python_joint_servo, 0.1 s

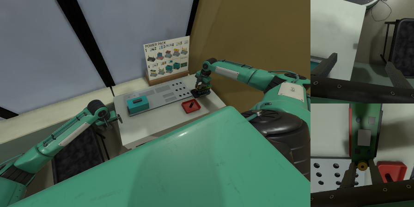R joints 38 73 -55 83 79 -73 -91, 517 -602 856, 0 1 -100, -99 -15 -1, 29. L joints 43 34 -68 110 52 -96 67, 473 122 845, 0 0 -100, 0 100 0, 110. Torso joints 715. Base. Camera 120 -31 1494, 50 -23 -83, -41 -91 0
right.servo_j([0.664, 1.276, -0.963, 1.451, 1.373, -1.266, -1.592])
right.gripper.move(0.029)
left.servo_j([0.748, 0.587, -1.179, 1.923, 0.907, -1.674, 1.164])
left.gripper.move(0.110)
torso.move(0.715)
base.move(0.000, 0.000, 0.000)

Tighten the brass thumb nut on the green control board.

right.servo_j([0.702, 1.279, -1.009, 1.449, 1.377, -1.268, -2.075])
left.servo_j([0.749, 0.587, -1.178, 1.924, 0.908, -1.675, 1.164])
